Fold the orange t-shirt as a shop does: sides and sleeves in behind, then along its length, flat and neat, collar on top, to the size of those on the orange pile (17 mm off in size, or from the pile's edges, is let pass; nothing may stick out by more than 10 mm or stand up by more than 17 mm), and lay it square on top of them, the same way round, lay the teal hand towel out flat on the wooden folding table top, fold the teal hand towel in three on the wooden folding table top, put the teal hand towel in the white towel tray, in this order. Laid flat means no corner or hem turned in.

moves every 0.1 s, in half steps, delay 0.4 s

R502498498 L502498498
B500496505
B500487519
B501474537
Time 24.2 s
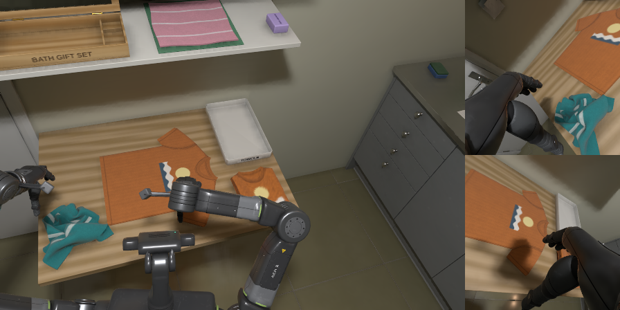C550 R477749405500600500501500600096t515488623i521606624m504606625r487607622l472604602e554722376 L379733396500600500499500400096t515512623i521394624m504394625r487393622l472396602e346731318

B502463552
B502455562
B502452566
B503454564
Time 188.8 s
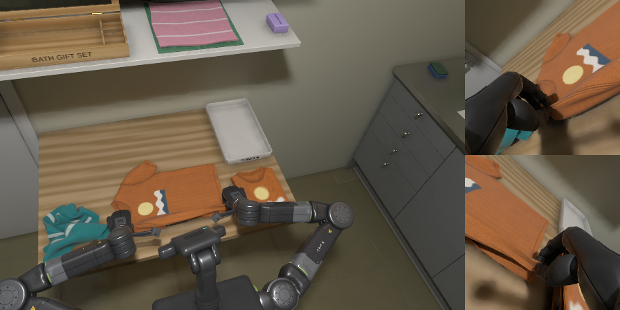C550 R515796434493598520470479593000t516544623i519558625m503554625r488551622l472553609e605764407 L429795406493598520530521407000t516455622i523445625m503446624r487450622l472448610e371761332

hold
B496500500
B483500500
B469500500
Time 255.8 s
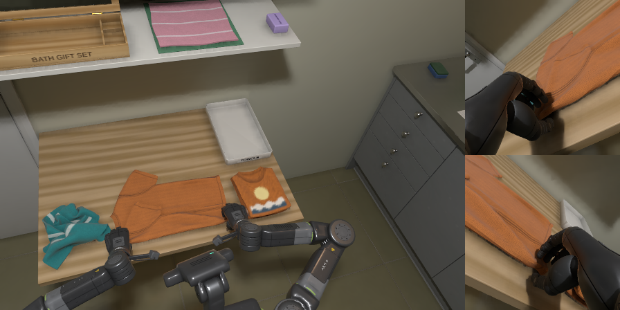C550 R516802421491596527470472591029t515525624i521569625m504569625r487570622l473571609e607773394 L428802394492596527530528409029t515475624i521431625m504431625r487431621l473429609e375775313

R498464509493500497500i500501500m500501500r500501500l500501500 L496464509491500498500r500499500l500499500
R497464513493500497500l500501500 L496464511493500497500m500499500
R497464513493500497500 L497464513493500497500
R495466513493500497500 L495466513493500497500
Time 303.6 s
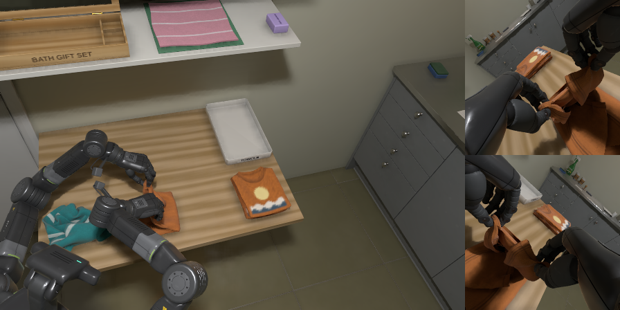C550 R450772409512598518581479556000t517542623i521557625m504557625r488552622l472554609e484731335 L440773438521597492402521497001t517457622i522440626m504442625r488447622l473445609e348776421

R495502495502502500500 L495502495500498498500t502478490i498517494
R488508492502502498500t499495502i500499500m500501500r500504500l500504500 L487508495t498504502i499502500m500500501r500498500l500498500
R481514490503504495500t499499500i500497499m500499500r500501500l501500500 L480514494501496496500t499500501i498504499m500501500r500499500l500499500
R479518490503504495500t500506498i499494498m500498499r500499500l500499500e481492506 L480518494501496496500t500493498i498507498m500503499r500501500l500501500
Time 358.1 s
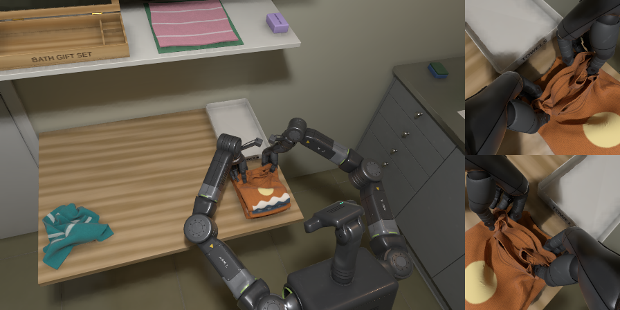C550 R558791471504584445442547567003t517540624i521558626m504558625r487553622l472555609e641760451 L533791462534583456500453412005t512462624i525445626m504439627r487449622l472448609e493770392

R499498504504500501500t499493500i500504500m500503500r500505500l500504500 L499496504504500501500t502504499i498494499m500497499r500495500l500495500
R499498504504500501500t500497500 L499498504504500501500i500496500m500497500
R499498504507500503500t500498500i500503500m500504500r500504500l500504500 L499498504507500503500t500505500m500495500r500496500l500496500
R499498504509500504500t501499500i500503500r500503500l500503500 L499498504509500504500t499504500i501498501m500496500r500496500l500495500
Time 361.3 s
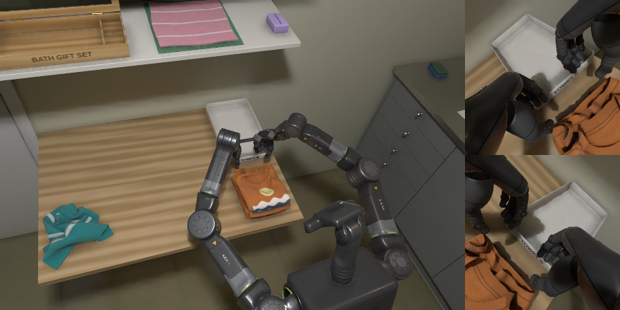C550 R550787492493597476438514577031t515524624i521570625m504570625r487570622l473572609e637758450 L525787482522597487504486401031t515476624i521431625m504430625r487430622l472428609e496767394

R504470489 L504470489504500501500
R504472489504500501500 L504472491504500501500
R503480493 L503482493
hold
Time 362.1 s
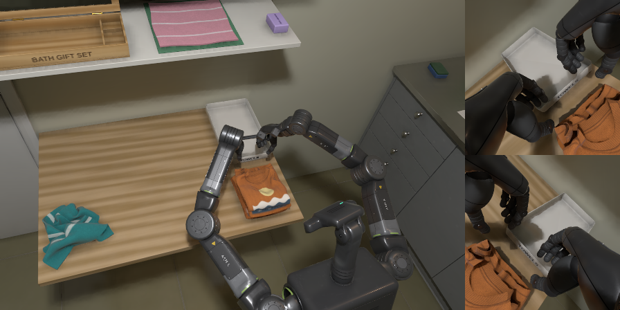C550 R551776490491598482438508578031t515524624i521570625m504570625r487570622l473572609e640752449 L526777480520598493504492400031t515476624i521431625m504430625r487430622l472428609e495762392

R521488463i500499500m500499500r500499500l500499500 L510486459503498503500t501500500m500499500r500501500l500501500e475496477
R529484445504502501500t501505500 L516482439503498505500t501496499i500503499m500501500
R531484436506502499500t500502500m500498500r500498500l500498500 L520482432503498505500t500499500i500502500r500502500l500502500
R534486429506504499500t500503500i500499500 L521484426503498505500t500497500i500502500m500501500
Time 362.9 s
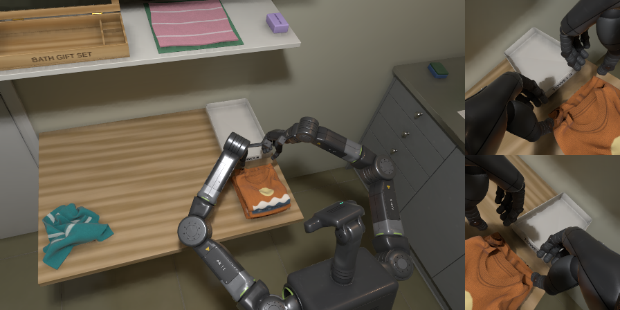C550 R556774479490599486439505579027t515527624i521569625m504568625r487569622l473571609e648751449 L529774469516599496506495400028t515474624i521432625m504431625r487431622l472429609e489762387

R530508420504500501500t500501500i500499500r500499500l500498500 L527508418t500500501e474502465
R529512424504500501500t501507498i500497499m500498499r500499500 L529512424502500502500t501492498i500504499m500503499l500501500e479500468
R526518431t500499500i500499500m501500500r500499500 L526518431502500502500t500499500i500501500m500501500r500501500
R522516440502500500500t500502500i500498500m500499500r500499500 L524516442t499502501m500502500
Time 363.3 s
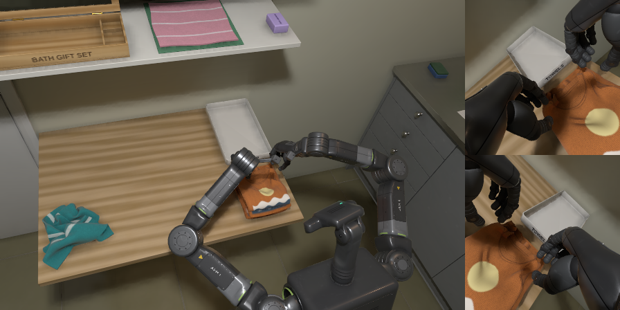C550 R563773465490599491441502581022t515531623i521568625m504566625r487567622l473569609e657749448 L533773454513599500508499400021t515470623i521436625m504432625r487433622l472431609e482763379

R518516449502500500500t499495502i500501501 L520514451502500500500
R512508469t500501500i500499500 L514510468i500499500
Rt500497500 Lt500501500
Rt500498500i500499500
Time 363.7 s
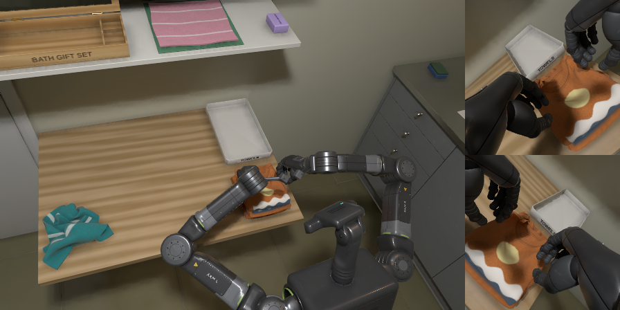C550 R568776451489599493441499581018t516532623i521566625m504566625r487566622l472568610e664747446 L538776440512599502508501400017t516467623i521437625m504434625r487434622l473432609e478763372

hold
hold
hold
R500506498 L502504500500502502500
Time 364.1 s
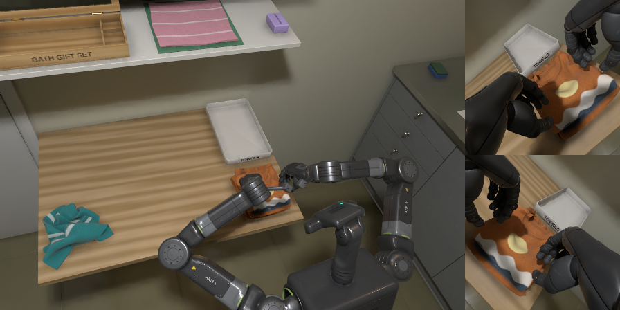C550 R570778446489599494441498581019t515531624i521565625m504565625r487565622l472567610e666747446 L540778435512599503508502400020t515471625i521436625m504435625r487435622l473432609e476764370

R498514500500498502500 L500512502
R497524503500496500500 L501522504500504500500
R497526503500496500500 L501528504
R497528503500496500500 L501530504500504500500
R498528502 L501528504
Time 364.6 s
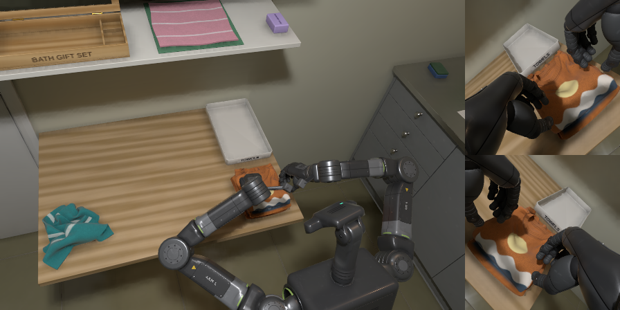C550 R570778446489599494441498581021t515529624i521565625m504565625r487565622l472567610e666747446 L540778435512599503508502400021t515471624i521436625m504435625r487435622l473432609e476764370

R499524504500498500500 L501524504500504500500
R498520502500498500500 L500518502
R500510500 L500510500
hold
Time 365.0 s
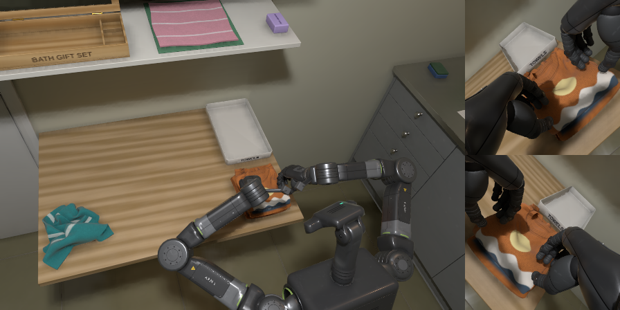C550 R569783446489599494439498579021t515529624i521565625m504565625r487565622l472567610e666750447 L540783436512599502506502400021t515471624i521436625m504435625r487435622l473432609e475767370

L502498500
hold
hold
hold
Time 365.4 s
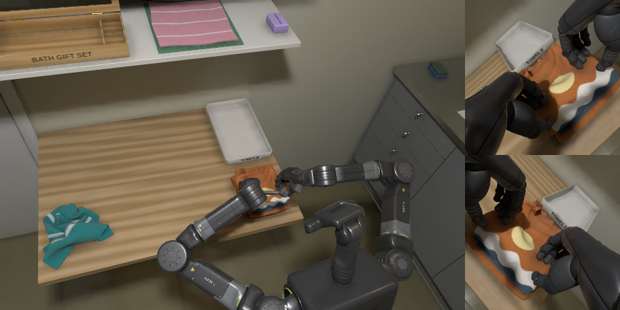C550 R568788447489599494438498578021t515529624i521565625m504565625r487565622l472567610e666753448 L540788437512599502504502400021t515471624i521436625m504435625r487435622l473432609e475770369

R500498500
L500498500
R500500500
hold
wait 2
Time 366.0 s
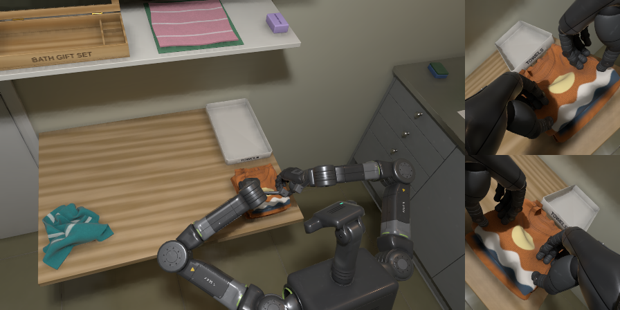C550 R568788447489599494438498578021t515529624i521565625m504565625r487565622l472567610e666753448 L540788437512599502504502400021t515471624i521436625m504435625r487435622l473432609e475770369

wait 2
R502500498 L502502498
R502504498 L502506498
R502508500 L502510498
R502510500 L500510498
R502510500 L500510498
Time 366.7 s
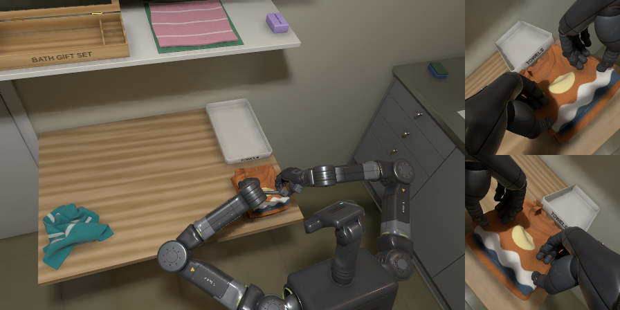C550 R568788447489599494438498578021t515529624i521565625m504565625r487565622l472567610e666753448 L540788437512599502504502400021t515471624i521436625m504435625r487435622l473432609e475770369

R502510498 L502510498
R502510498 L502510498
R502510498 L502512498
R502510500 L502512498
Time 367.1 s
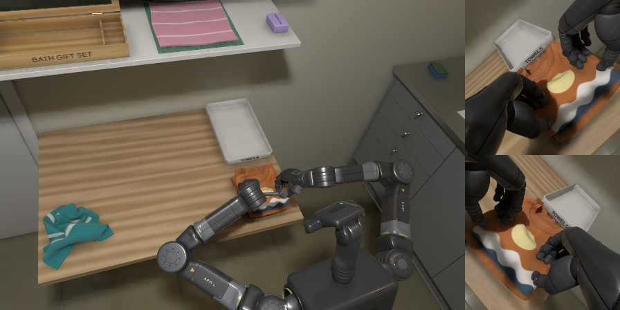C550 R568790447489599494438498578021t515529624i521565625m504565625r487565622l472567610e666754448 L540790437512599502504502400021t515471624i521436625m504435625r487435622l473432609e475771369

R502510500 L502512498
R502494498 L500494500
R500490498 Li500499501
Lt500501500m500499501
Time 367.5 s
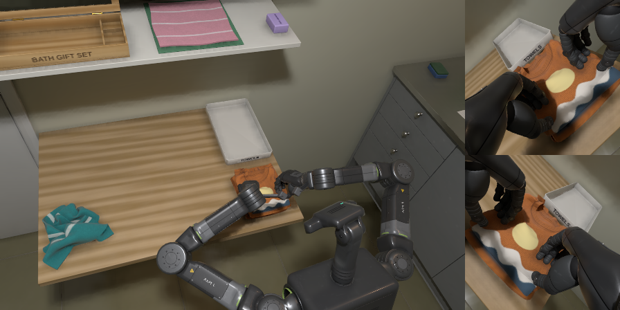C550 R568792447489599494438498578021t515529624i521565625m504565625r487565622l472567610e666755449 L540792437512599502504502400020t515471624i521436625m504436625r487435622l473432609e474772369

L502500498
hold
hold
L502498498m500499500
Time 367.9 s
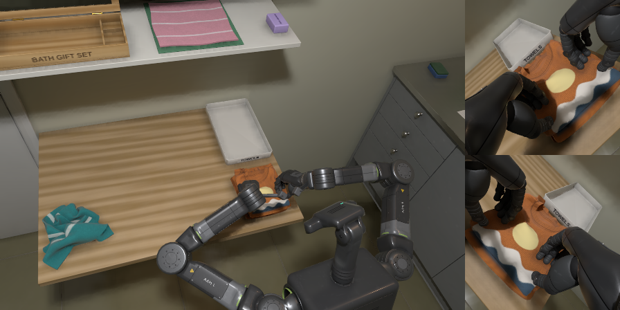C550 R568792447489599494438498578021t515529624i521565625m504565625r487565622l472567610e666755449 L540792437512599502504502400020t515471624i521435626m504436625r487435622l473432609e474773369

hold
R502500498 L502500498
Li500500499
hold
R500500500 L502500500
L502502500i500499500
R502502498 L502502498
R503500493 L503500495
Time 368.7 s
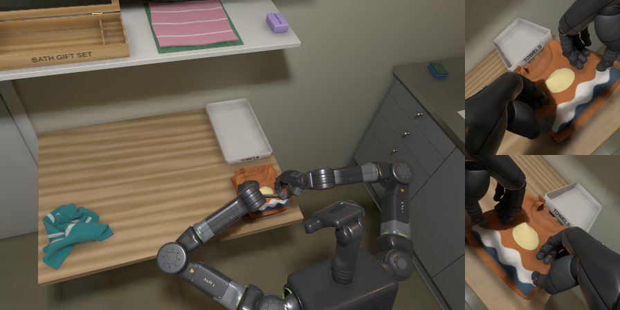C550 R568792447489599494438498578021t515529624i521565625m504565625r487565622l472567610e666755449 L540792437512599502504502400021t515471624i521436625m504435625r487435622l473432609e474773369

R503500493 L503500493t501501500
R502500491 L504500491
R504500491 Li500500501
R504500491 L504500491
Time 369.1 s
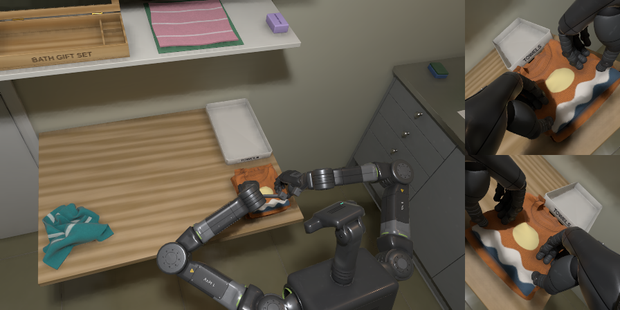C550 R568793447489599494438498578021t515529624i521565625m504565625r487565622l472567610e666755449 L540792437512599502504502400021t515471624i521435625m504435625r487435622l473432609e474773369

R505498493 Lt500497500m500501500r500504500l500505500
R503500493 L504500491t500492499i500503499m500503500r500505500l500506500
R502500491t500499501 L502500491r500505500
R502500491 L504500491t500496499r500503500l500503500
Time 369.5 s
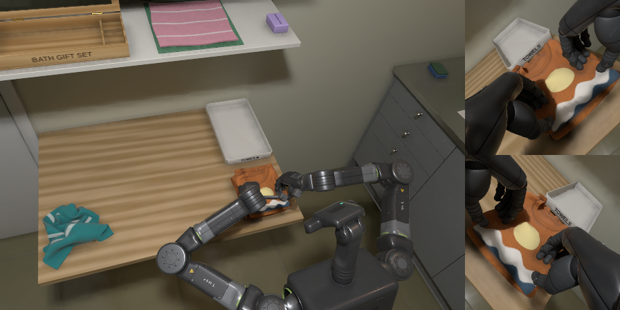C550 R569793446489599494438498578021t515529624i521565625m504565625r487565622l472567610e666755449 L541792436512599502504502400021t515471624i521435626m504435625r487435622l473432609e474773368

R504500491 L505500493t500499500r500503500l500502500
R504500491t499499500 L505500493t500501500l500502500
R504500491m500500501 L505500493t500502500
R502500491 L502500491
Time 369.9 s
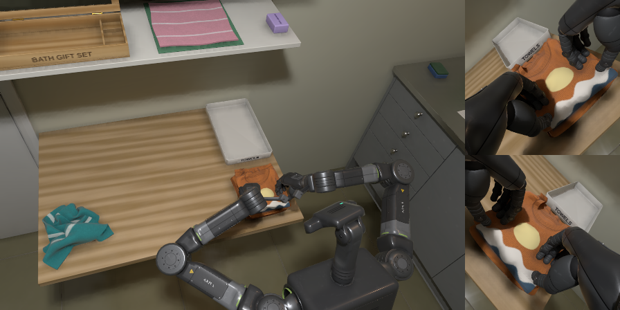C550 R569793445489599494438498579021t515529624i521565625m504565625r487565622l472567610e666755449 L541793434512599502504502400013t515465623i521437625m504437625r487440622l472438609e474773368

R503500493 L503500493t500502501
Rm501499500
Rt500498501 L502500498
L502500498t500501500
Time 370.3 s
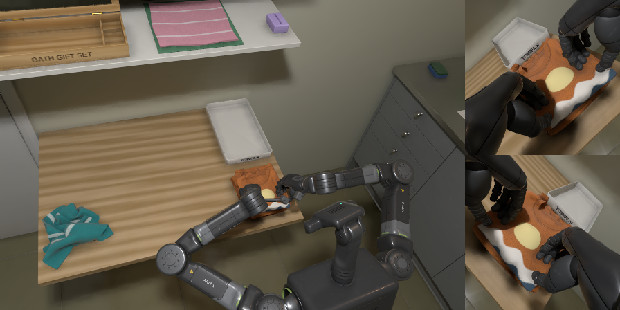C550 R570793444489599494438498578020t515530624i521565625m504565625r487565622l472567610e667755449 L542793433512599502504502400014t515466623i521437625m504437625r487442622l472440609e474773368

Rt500498500 Lm500501500
hold
hold
Rt500498500
Rm499500499
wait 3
Rt501500500
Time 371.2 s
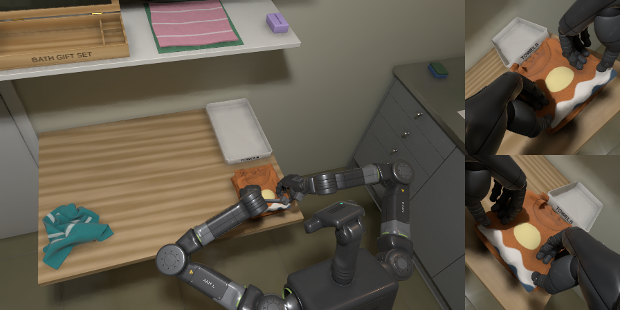C550 R570793443489599494438498578021t515529624i521565625m505565626r487565622l472567610e667755448 L542793433512599502504502400015t515467624i521437625m504437626r487442622l472440609e474773368

hold
Rm500499501
hold
Ri499499500
hold
Rt500500501
hold
Rm501500500
Rt499500500i501500500
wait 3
Rt500500499m500500499
Rt500499499m499501499
R502494498i500501500 L502494498t500501501i500500501r500499500l500499500
R502488498t500497500i500502500m499503500r500502500l500502500 L502488498t500503501i500499501m500499500r500495500l500495500
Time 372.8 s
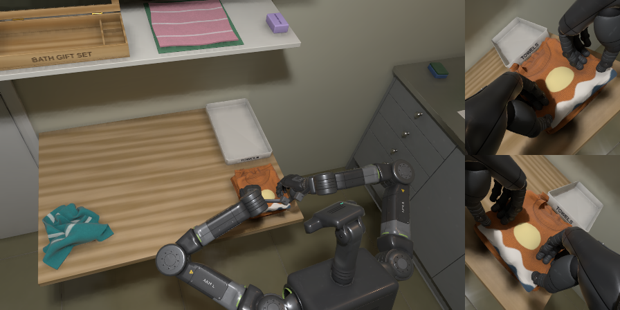C550 R570793443489599494438498578021t515529624i521565626m505565625r487565622l472567610e667755448 L542793433512599502504502400015t515467624i521437625m504437626r487442622l472440609e474773368

R500480500i500503499 L502482500t500505500i500497500m500497500r500491500l500492500
R500476500502500500500t500496500i500504499m500503500r500503500l500503500 L502478500t500502500i500500499m500499500r500495500l500495500
R502474500i500503500 L502474500t500505500i500496500m500495500r500493500l500493500
R502474500i500502501m501502501r500503500l500503500 L502474498t500502500i500498500m500498500r500498500l500498500
R502476500 L500476500t500505500i500495500m500495500r500495500l500495500
R502480500 L500482500
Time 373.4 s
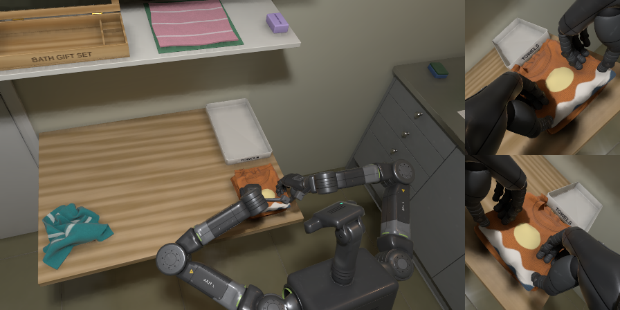C550 R570791443489599494438498578026t515527624i521567625m503567625r487567622l472569609e667754448 L542791433512599502504502400020t515471624i521435625m504435626r487436622l472434609e474772368

R502486500 L502488500
hold
L502496498
hold
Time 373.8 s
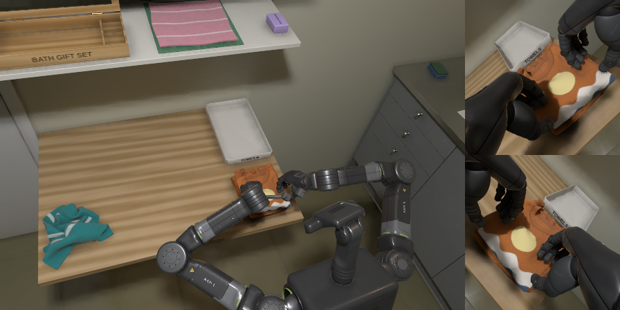C550 R570787443489599494438498578030t515524624i521570626m504570626r487570622l472572610e666752448 L542787433512599502504502400028t515474624i521432625m504431626r487431622l472429609e475770369

hold
B496500500
B485500500
B470500500
B462500500
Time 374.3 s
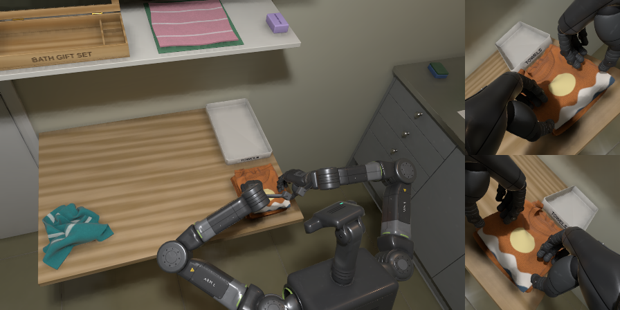C550 R570786443489599494438498578030t515524624i521570626m504570626r487570622l472572609e666752448 L542786433512599502504502400031t515476624i521430625m504430626r487429622l472428609e475769369

B463500500
B477500500
L496508511
hold
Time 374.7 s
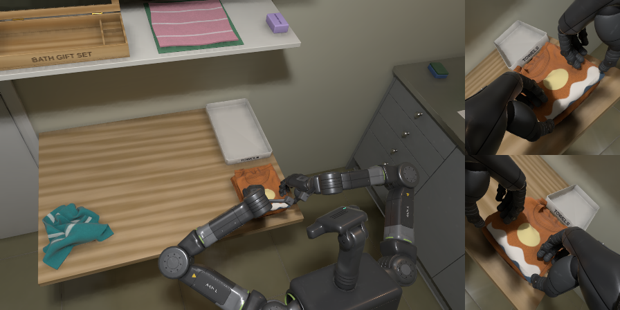C550 R573786436490599494438498578030t515524624i521570626m504570626r487570622l472572609e669751442 L545786426512599502504501400031t515476624i521430625m504430626r487429622l472428609e477769364

hold
hold
hold
hold
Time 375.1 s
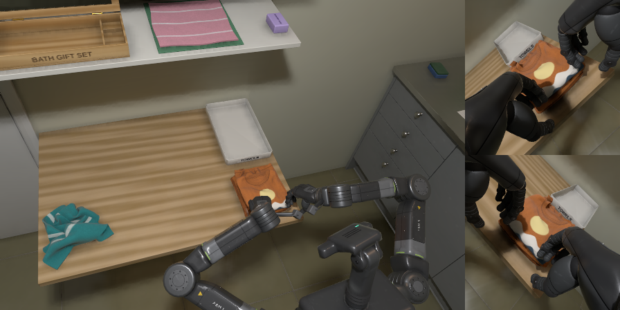C550 R576785428489599495438498578030t515524624i521570626m504570626r487570622l472572609e672752432 L548786417512599502504502400031t515476624i521430625m504430626r487429622l472428609e481769354

hold
hold
hold
hold
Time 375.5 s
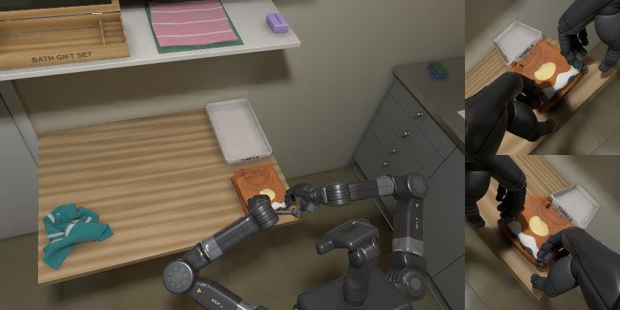C550 R576785428489599494438498578030t515524624i521570626m504570626r487570622l472572609e672752433 L548786418512599502504502400031t515476624i521430625m504430626r487429622l472428609e481769354

hold
R500498502509500502500t500497501i500502500m500502500r500502500l500502500 L500498502509500502500t500502500i500498500m500498500r500498500l500498500
R497500505518500506500i500503500 L497500505518500506500
R496504509524500509500t500494501i500506500m500505500r500505500l500505500 L494504510524500509500t500505500i500495500m500495500r500495500l500495500
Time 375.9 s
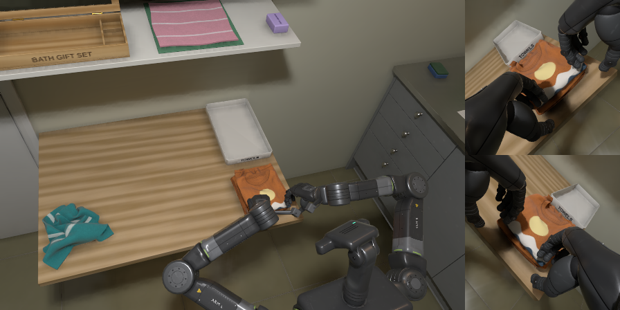C550 R576786429489599494438498578030t515524624i521570626m504570626r487570622l472572609e672752433 L548786418512599502504502400031t515476624i521430625m504430626r487429622l472428609e481769354

R493506514529500512500t500499500i500502500m500502500r500502500l500502500 L493506514529500510500t500503500i500498500m500498500r500498500l500498500
R492510520531500512500t500495500i500504500m500505500r500505500l500505500 L492510520531500512500t500505500i500495500m500495500r500495500l500495500
R491514523531500512500t500499500i500501500m500501500r500501500l500501500 L491514523531500512500t500502500i500498500m500498500r500498500l500498500
R493522524527500511500t500496500i500503500m500503500r500503500l500503500 L493520524529500510500t500503500i500497500m500497500r500497500l500497500
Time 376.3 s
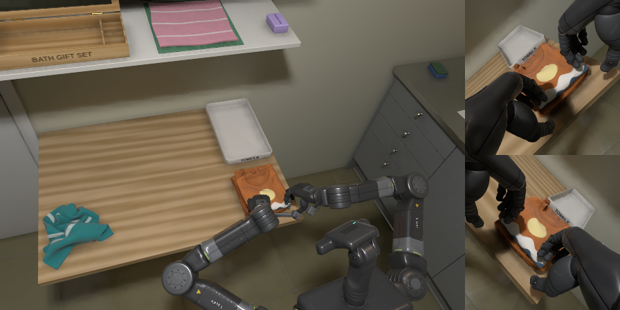C550 R576786429488599499438493578034t515522625i521571626m504571626r487572622l472574610e672752432 L547786419510599507504507400034t515477624i521429625m504428626r487428622l472426609e480770353

R493524522523500509500 L493524522524500509500
R497516513 L497518513
R499506504507500503500 L499506504507500503500
hold
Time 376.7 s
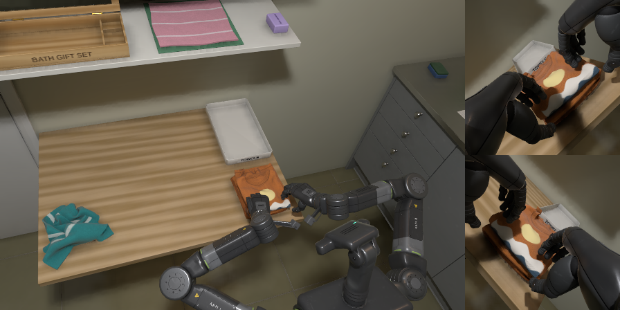C550 R573788434479596521440471574043t515518625i521576626m504576626r487576622l472578610e673754433 L545788424502596529502529404044t515482624i521424625m504423626r487423622l472421609e479774350

R502498498
hold
hold
R500502500 L502502500
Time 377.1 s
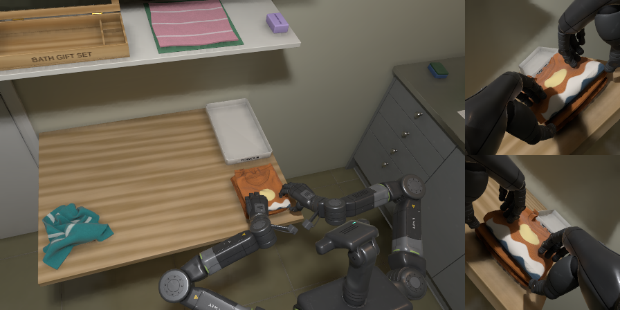C550 R572791437476593529441463571047t515516625i521577626m504577626r487578622l472580610e673757434 L544791427499593537501537407046t514484624i521423625m504422626r487422622l472420609e478778349

R500504500 L502504500
R500508500 L500506500
R500508500 L500506500
R500508500 L500508502500498500500
R502506500 L500508502
R502506500 L500506500
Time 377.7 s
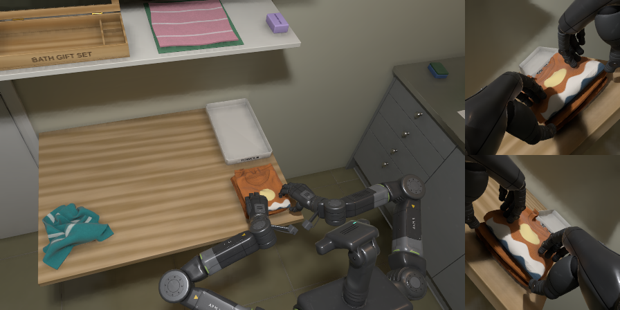C550 R572792437476593529441463571047t515516625i521577626m504577626r487578622l472580610e673758434 L544792427499593537501537407046t514484624i521422625m504422626r487422622l472420609e478778349

R502504500 L502502500
L502500498
hold
hold
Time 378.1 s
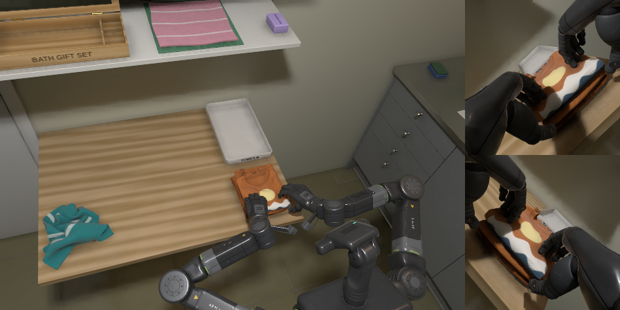C550 R572794438476593529441463571047t515516625i521577626m504577626r487578622l472580610e673759434 L544794427499593537502537407046t514484624i521422625m504422626r487422622l472420609e478779349

hold
Rt501504499i500498499m500499499r500494500l500496500 Lt501498500m500501500r500504500l500504500
Rt501510498i500495499m500497499r500493500l500493500 Lt501493499i500503500m500502499r500506500l500506500
Rt500504500i500498500m500499500r500496500l500498500 Lt500498500i500502500m500503500r500502500l500501500
Rt500507499i500497500m500498500r500498500l500497500 Lt500497500m500502500r500503500l500503500
Rt500500501i500497500m500496500r500500499l500499500 Lt500493499i500504499m500503499r500503500
